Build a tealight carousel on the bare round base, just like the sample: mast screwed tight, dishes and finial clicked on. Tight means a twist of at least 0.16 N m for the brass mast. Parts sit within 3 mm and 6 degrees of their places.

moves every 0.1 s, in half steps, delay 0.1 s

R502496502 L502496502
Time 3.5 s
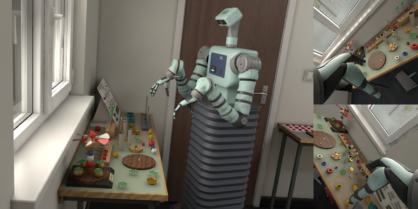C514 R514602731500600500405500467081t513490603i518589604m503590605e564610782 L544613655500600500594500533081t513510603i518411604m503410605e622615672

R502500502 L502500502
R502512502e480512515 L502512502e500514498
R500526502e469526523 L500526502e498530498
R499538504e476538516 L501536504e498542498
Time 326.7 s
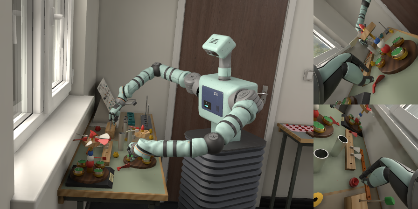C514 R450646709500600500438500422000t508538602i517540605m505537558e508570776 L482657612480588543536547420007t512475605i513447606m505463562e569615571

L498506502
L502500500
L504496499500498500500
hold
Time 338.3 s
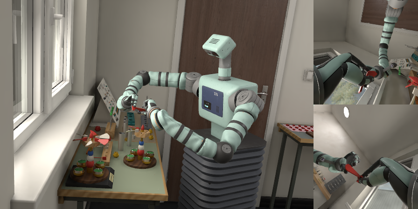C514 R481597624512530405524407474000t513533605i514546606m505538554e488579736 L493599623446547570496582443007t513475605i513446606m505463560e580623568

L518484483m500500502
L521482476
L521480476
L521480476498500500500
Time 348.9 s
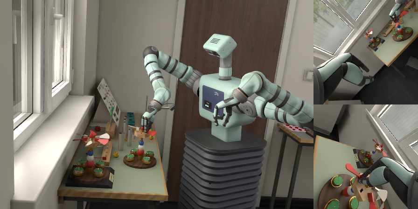C514 R499629638497600496429495430000t513533605i514546606m505538554e496541712 L571589556499600500600501502007t513475605i513446606m505463562e660577555

Rt502508498
R503498504t502506498i501493498
Rt500502499i500498499
Rt499500500i500501500
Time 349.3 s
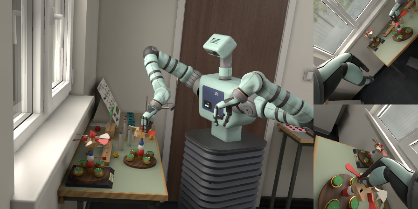C514 R499629638497600496429495430000t514533605i514546606m505538554e496541712 L571589556499600500600501502007t513475605i513446606m505463562e660577555

Rt500499500i500501500
Rt500498500i500502500
Rt500498500i500502500
Rt500495500i499506500m500500501
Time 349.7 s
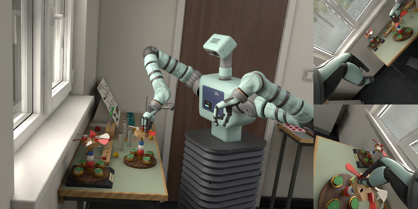C514 R499629638497600496429495430000t513531605i514547606m505538554e496541712 L571589556499600500600501502007t513475605i513446606m505463562e660577555

Ri499506499m500499504
Ri499504499m500500504
Rt500498499m500499505
Rm500499504
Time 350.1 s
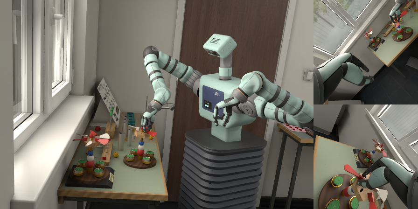C514 R499629638497600496429495430006t513527605i513553605m505537557e496541712 L571589556499600500600501502007t513475605i513446606m505463562e660577555

Ri500499500m500499503
R500496502i500499500m500500502
R500488502
R500480502m500500501
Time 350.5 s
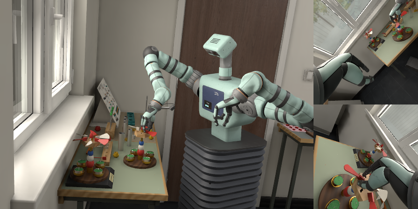C514 R499629638497600496429495430006t513526604i513553605m506536561e496541712 L571589556499600500600501502007t513475605i513446606m505463562e660577555

R503478504
R503480504
R500488502t500501500
hold
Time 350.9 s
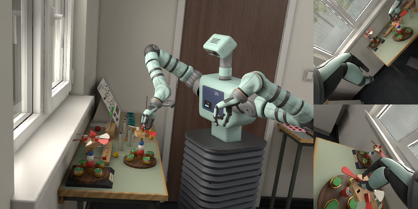C514 R499625638497600496429495430006t513525604i513553605m506536562e497538713 L571589556499600500600501502007t513475605i513446606m505463562e660577555

hold
hold
Re495508505
Re482530517
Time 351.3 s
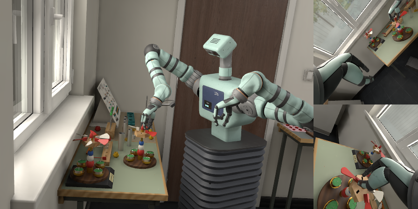C514 R499625638497600496429495430005t513526604i513553605m506536562e497538713 L571589556499600500600501502007t513475605i513446606m505463562e660577555

Re475548522
Re474552527
Re484536515
hold
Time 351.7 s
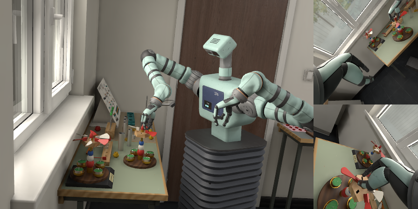C514 R499625638497600496429495430005t513526604i513553605m506536562e492547718 L570589556499600500600501502007t513475605i513446606m505463562e660577555

hold
R498478500500498500500t500497500i500502500
R489462496500494500500
R465456485500486500500i500502500
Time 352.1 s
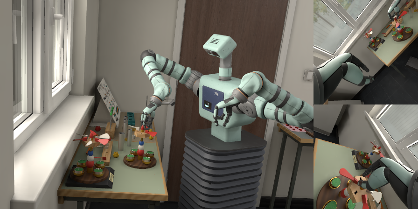C514 R498622638497600496430495429007t513525604i513553605m506536562e492547719 L571589555499600500600501502007t513475605i513446606m505463562e660577555

R439462473500480500500
R418486469500472500500
R408514472500466500500
R410536480500464500500
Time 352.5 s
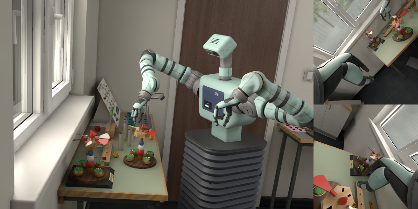C514 R484618631498600497444496418009t513524604i513555605m506536562e492547722 L571589556499600500600501502007t513475605i513446606m505463562e660577555

R415552487498464500500
R422564492498462500500
R428572495500462502500
R435580496500464502500
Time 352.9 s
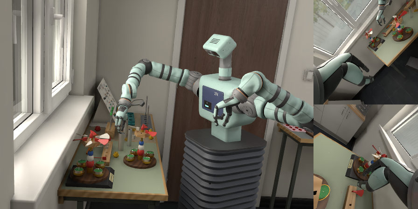C514 R465630628500600496469496405009t513524604i513555605m506536562e488561720 L571589556499600500600501502007t513475605i513446606m505463562e660577555

R439586500500466500500
R448584502498470500500
R462578502498476502500
R478560504500486502500
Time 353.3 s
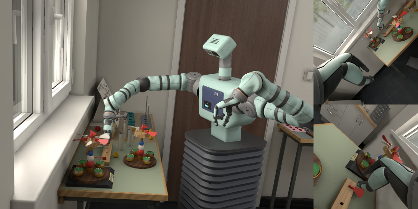C514 R452648627500600496493496400009t513524604i513555605m506536562e487585714 L570589556499600500600501502007t513475605i513446606m505463562e660577555

R492540503500492500500
R499520504
hold
hold
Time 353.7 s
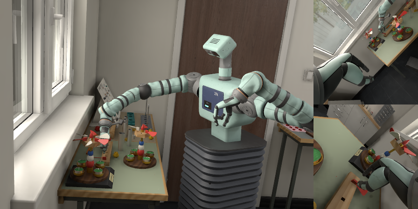C514 R449656627501600496498496400009t513524604i513555605m506536562e490594708 L571589556499600500600501502007t513475605i513446606m505463562e660577555

R502496502
hold
hold
R502496502
hold
R502496502
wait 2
R502508502500498500500
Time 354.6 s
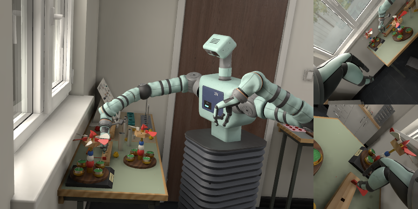C514 R450656627500600496498496400009t513524604i513555605m506536562e490594708 L571589556499600500600501502007t513475605i513446606m505463562e660577555

R502520502t500502500i500498500
R502526502t500504500i500495500
R501528504498500502500
R503524504t500504500i501495500
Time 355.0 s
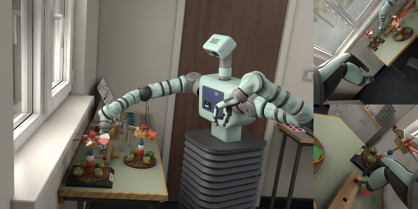C514 R450660627501600496499496400007t513525604i513553605m506536562e491597706 L571589556499600500600501502007t513475605i513446606m505463562e660577555

R502516502500500500500t500503500i501495500
R502508502t500503500i501495500
Rt499503500i500495500
Rt499504500i500495499
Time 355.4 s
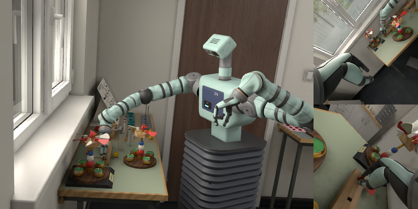C514 R450665627500600496499496400001t513529604i514548606m506536562e493600705 L571589556499600500600501502007t513475605i513446606m505463562e660577555

R501496504t499500500i500497499
Rt501505499i501494498m500500499
Rt502509496i502491496m500500497
Rt502512495i502489495
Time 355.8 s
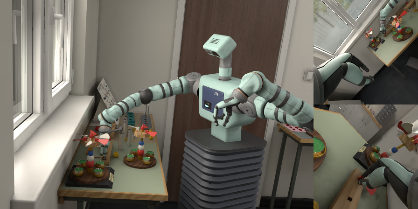C514 R450665627500600496499496400000t512530605i514544605m506536562e493600705 L571589556499600500600501502007t513475605i513446606m505463562e660577555

R502494502m500500497
R502482502t501512496i502489496m500500497
R503470504
R503462504m500500497e491474509
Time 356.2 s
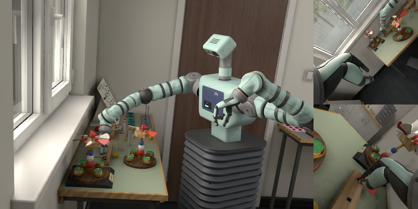C514 R450664627500600496499496400000t513531604i514544605m506536558e492599705 L571589556499600500600501502007t513475605i513446606m505463562e660577555

R505454503500498500500
R517438507500494500500
R528422512500492500500t502510497i500488495m500500498
R539412516500488500500
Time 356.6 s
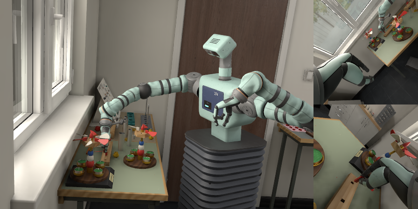C514 R451654627500600496501496400000t512532604i516544606m506536555e489592710 L571589556499600500600501502007t513475605i513446606m505463562e660577555

R552406520500484498500e489440546
R559406525500484498500t503511496m500501499e494438548
R562412531500482498500e498444549
R571422535500482498500
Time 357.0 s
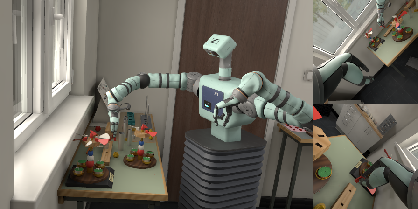C514 R461634631500600496511496401000t512531604i514544605m506537554e487579721 L571589556499600500600501502007t513475605i513446606m505463562e660577555

R579436536500484498500
R582464531500486498500
R579492526500488498500
R559508517
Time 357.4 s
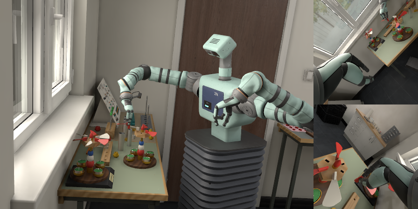C514 R478622638500600496523496403000t513532604i514544605m506537553e487570732 L571589556499600500600501502007t513475605i513446606m505463562e660577555

R536516508502496498500
R517510505
R507502503
hold
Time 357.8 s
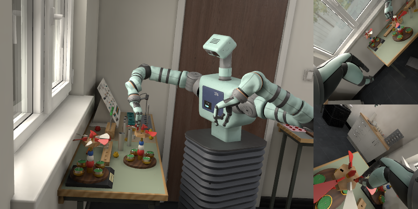C514 R487624640501600496526496404000t513532604i514544605m506537553e488570735 L571589556499600500600501502007t513475605i513446606m505463562e660577555

hold
R502496502498500500500
R500498502490500500500
R500502502481502497500
R500506502
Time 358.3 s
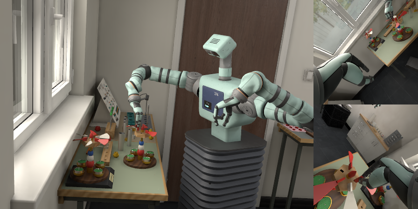C514 R487624640501600493526493404000t513532604i514544605m506537553e488571736 L571589556499600500600501502007t513475605i513446606m505463562e660577555

R500506502496500499500
R502508502
R502510502
R500508502
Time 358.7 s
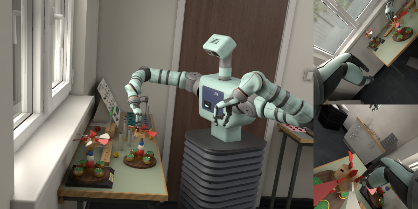C514 R487626640503599487526487404000t513532604i514544605m506537553e488574738 L571589556499600500600501502007t513475605i513446606m505463562e660577555

R500508502
R502508502
R502508502
hold
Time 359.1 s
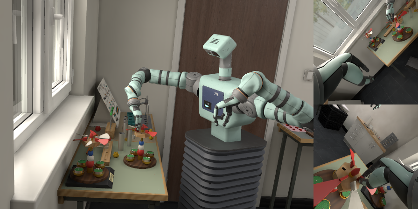C514 R487629640503599487526487404000t513532604i514544605m506537553e488576738 L571589556499600500600501502007t513475605i513446606m505463562e660577555

hold
hold
R501498504498506500500e500488502
R499498506498514500500e503482506
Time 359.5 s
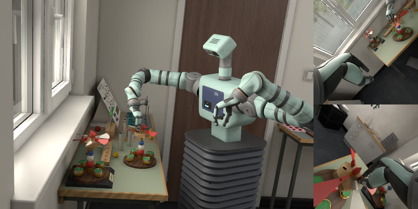C514 R487630639503599487526487404000t513532604i514544605m506537553e488576738 L571589556499600500600501502007t513475605i513446606m505463562e660577555

R499496508500524500500
R500496510500530500500
R500498512500534500500
R500498512500536500500
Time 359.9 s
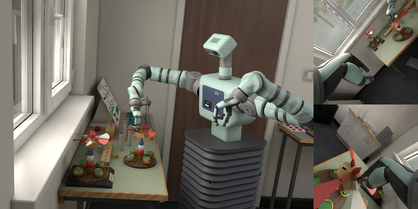C514 R487630640501599487512487402000t513532604i514544605m506537553e489571740 L571589556500600500600501502007t513475605i513446606m505463562e660577555

R502498512500538500500
R504498510500538500500
R502496510500538500500
R502496512500538500500
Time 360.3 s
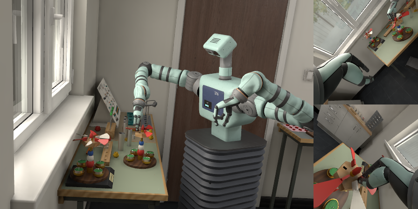C514 R486630643497599487485487402000t513532604i514544605m506537553e489567742 L571589556499600500600501502007t513475605i513446606m505463562e660577555

R502496512500538500500
R504498510500540500500
R506498509498540500500
R506496509498538500500
